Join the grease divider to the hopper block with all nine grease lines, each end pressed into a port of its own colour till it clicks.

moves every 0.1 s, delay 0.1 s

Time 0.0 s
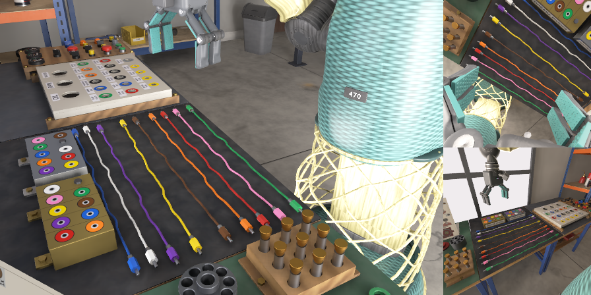C531 R482556423500600501428500569112e479470540

hold
B495500502
B482500507
B468500513
B461499516
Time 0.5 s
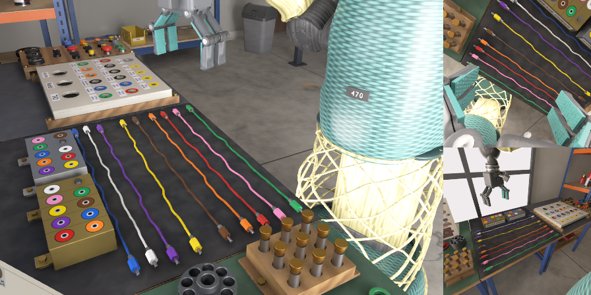C531 R486556424501600501427500568112e481470541

B464499516
B476500509
hold
R498501499
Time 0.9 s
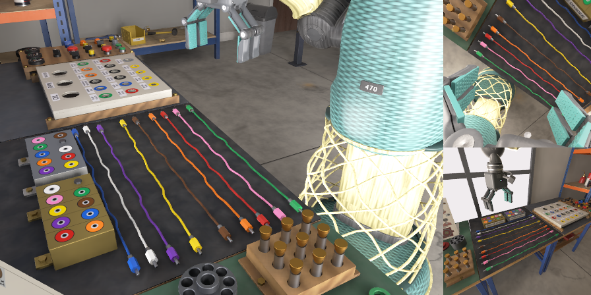C531 R499555430500600500424500565112e490470546

hold
hold
hold
hold
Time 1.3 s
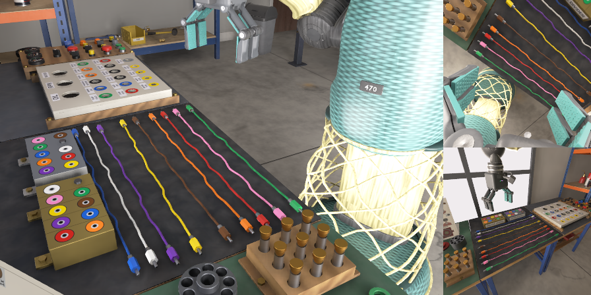C531 R499555430500600500424500565112e490470546

hold
hold
hold
R499500497501503499460
R497500493502506498460
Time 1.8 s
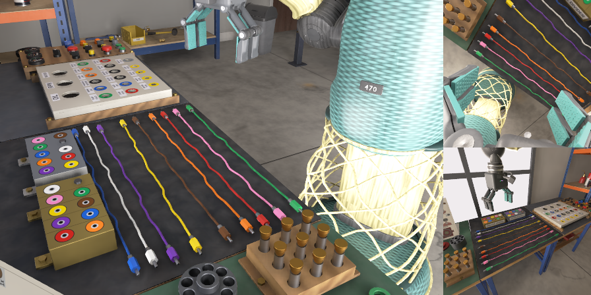C531 R498555429500600501425500566112e490470545

R495500489504509497460
R493501487505511495460
R491501485505514494467
R489502484505516493500
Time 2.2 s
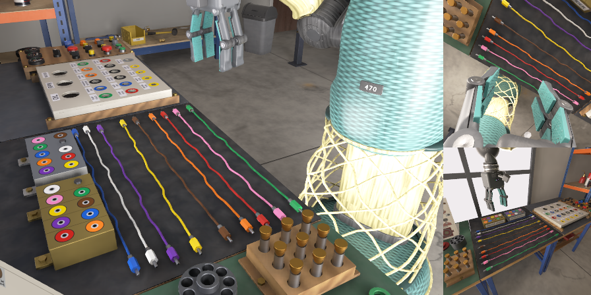C531 R496556424507600506435500576045e490470537

R489503483505516493500e494509477
R489504482504515493500
R488507482504515492500
R487508480504516491500
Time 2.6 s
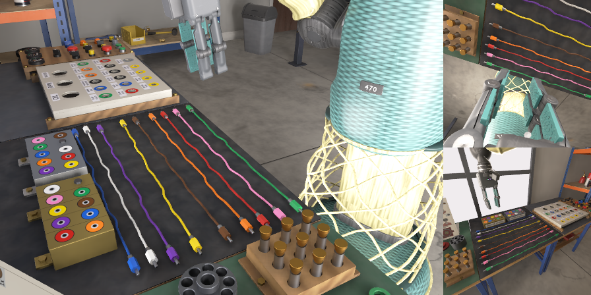C531 R491557418518598510452500588035e489473530

R486509479503516491500
R485511479502516492500
R485512480502516492500e488519483
R486514479501516491500
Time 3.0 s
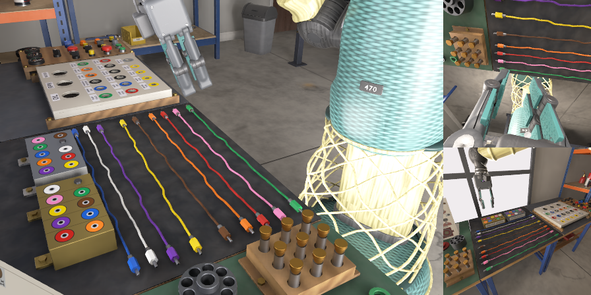C531 R484561408534594508478500597035e484481518

R485516480501516491500
R486517481500516491500
R487519481499516491500
R486520482499515491500
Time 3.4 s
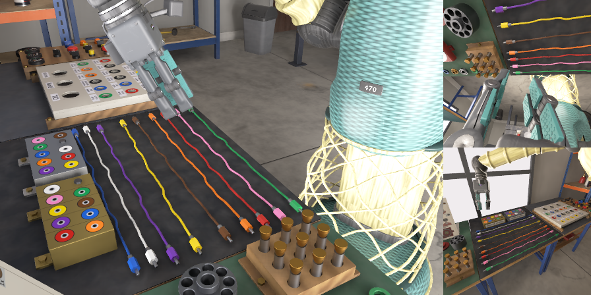C531 R478568399548588500501500600035e478490513

R486522482499515491500
R488523483498516491500e484523498
R488525483497516492500e483523502
R488526484497516492500e484523503
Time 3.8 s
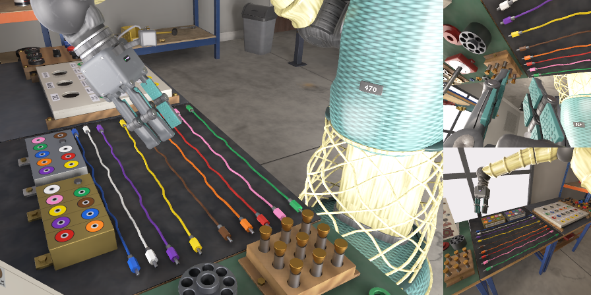C531 R473577392557581488521499598035e474497511

R489527484496516492500
R490527486496516492500
R492527488495516492500
R493527490494516492500
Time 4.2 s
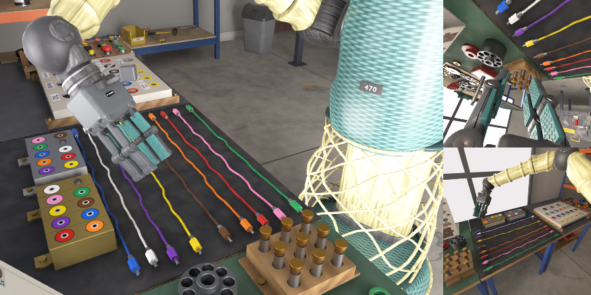C531 R467590385562572468546499589035e466509512

R494528492494516493500
R495526494494517493500
R498524495494516493500
R499523497493516494500
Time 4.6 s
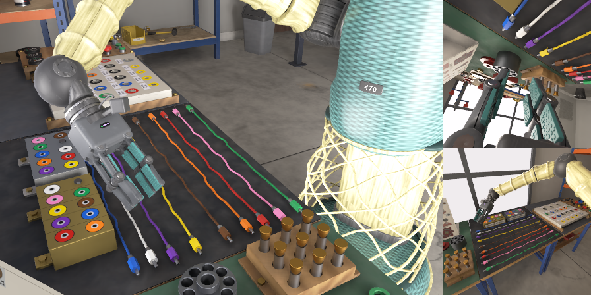C531 R465601381559562448566499575035e460518519

R500523498492516494500e482530527
R501522500492516494500e482533529
R501521502491514494500e484534528
R502520502491512495500e485537526
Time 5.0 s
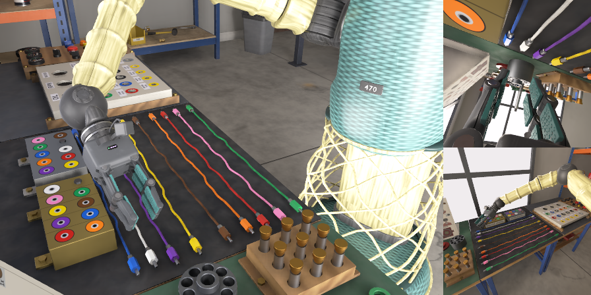C531 R465611381550550429582499558035e453531529

R503519503493509496500e487538523
R503516503494507497500e490535519
R502513503495504498500e493528513
R501510501497501499500
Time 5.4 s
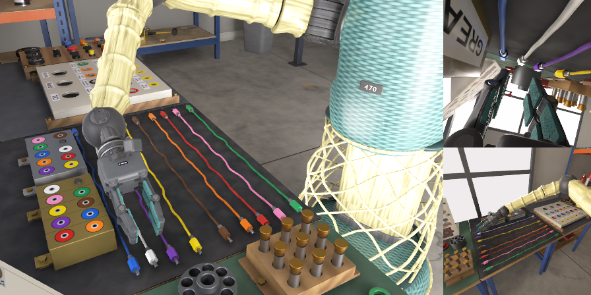C531 R465619382543540419588500547035e448545537

R501505500
hold
hold
hold
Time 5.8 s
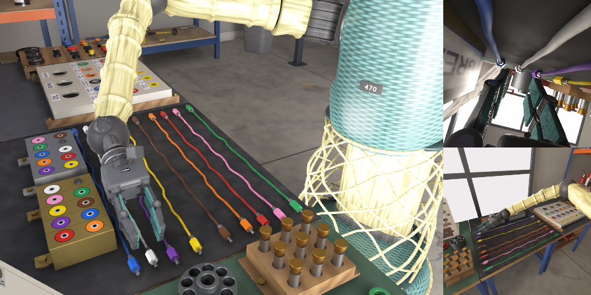C531 R465621382543538418588500547035e448547537

hold
hold
R502499500
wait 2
R500500500
hold
R500500499499501499484
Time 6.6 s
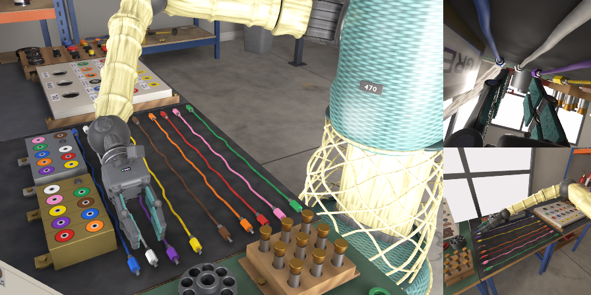C531 R466621382543538418588500547035e448547537

R501500497499503499500
R501501497500504500500
R501503498500504500500
R501505498
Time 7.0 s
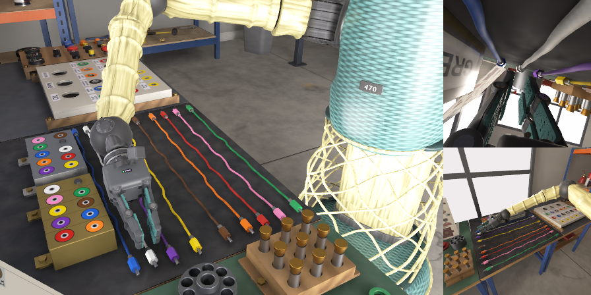C531 R466622381541537417590500544019e448548538

R500506499500502500500
R500505499
R500505500
R500505500
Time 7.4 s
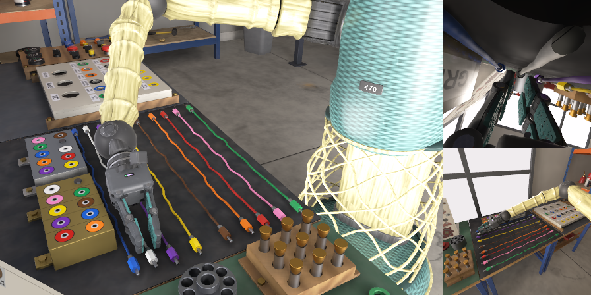C531 R466624381538537415591500541019e447551538

R500504500
R501502500
R501502500
R501503499
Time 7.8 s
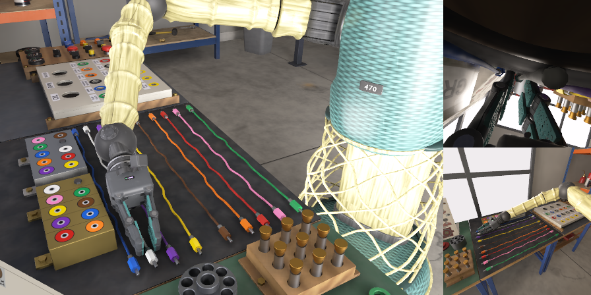C531 R466625381538537415591500541019e447552538

R500500500
hold
R501500500
hold
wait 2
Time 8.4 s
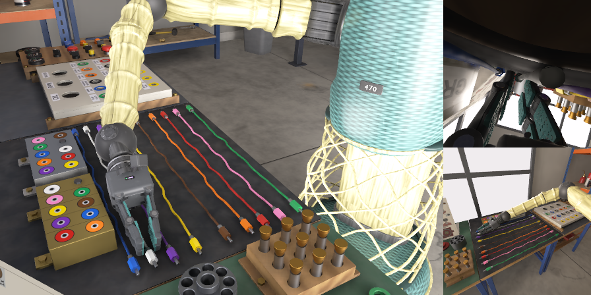C531 R466625381538537415591500541019e447552538

R501500499500500500481
hold
hold
hold
R500498500
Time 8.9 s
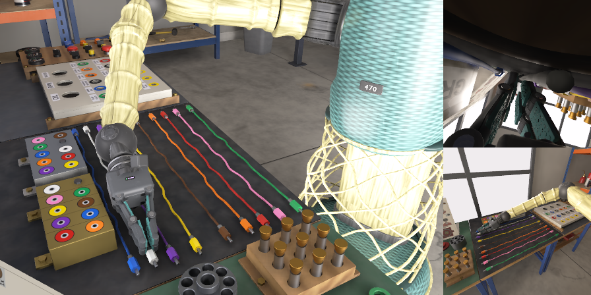C531 R466625380538537415591499541008e447552538

R500491500502499501500
R499483500505499503500
R497474500508497505500e511450486
R494469501511495505500e517439480
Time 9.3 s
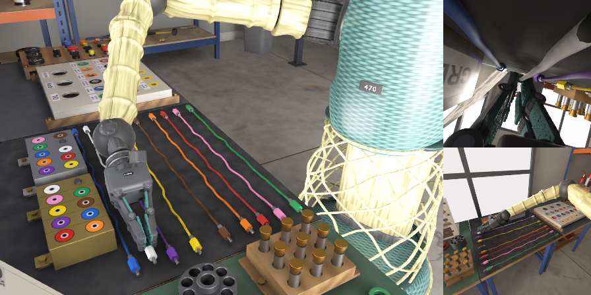C531 R465621381538542418591500542008e450540535

R490467502513493506500e523433474
R487466502514491508500e527436471
R485467503514489509500
R485470504513488509500
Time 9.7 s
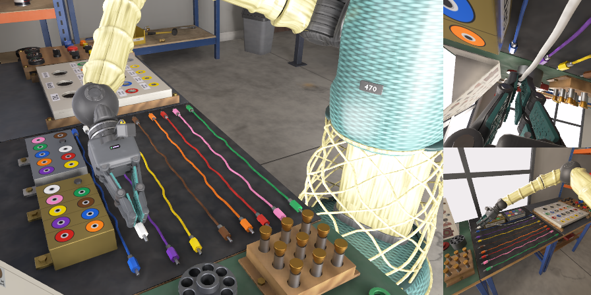C531 R460607382542559431585500553008e460515524

R483472504512487509500
R483473505511486509500
R482474506511486509500
R482474507510487510500
